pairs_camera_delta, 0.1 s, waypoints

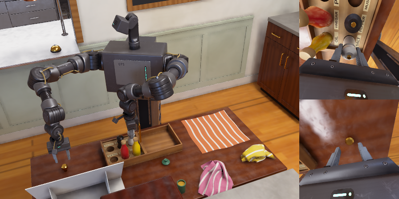R -463 315 1645, 4 82 58, -95 22 -24, 54. L -105 197 1766, 4 82 58, -24 -55 80, 39. Base. Camera 1272, -4 -82 -57

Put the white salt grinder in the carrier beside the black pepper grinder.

R: position x=+0 y=+1 z=+0 | L: position x=+0 y=+7 z=+5 grip=-4 | base forward=+0 left=+0 turn_left=+0.0
